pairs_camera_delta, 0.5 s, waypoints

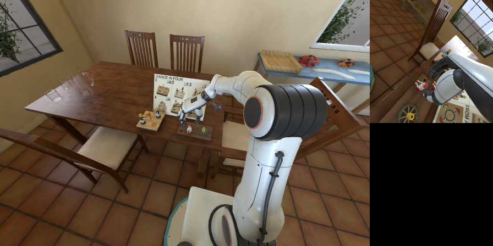R 35 -7 792, 0 65 76, -100 0 -1, 51, tips 21 30 176, 34 102 178, 9 102 178, -14 57 94, -30 56 84. Camera 1487, 0 -65 -76

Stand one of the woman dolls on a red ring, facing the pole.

position x=+0 y=+27 z=+29 rotation rx=-0.6 ry=+0.4 rz=-0.3 grip=-16 thumb thumb_x=+0 thumb_y=+7 thumb_z=+0 index index_x=+0 index_y=-10 index_z=+0 middle middle_x=+0 middle_y=-10 middle_z=+0 ring ring_x=+0 ring_y=-1 ring_z=+0 little little_x=+0 little_y=+0 little_z=+0
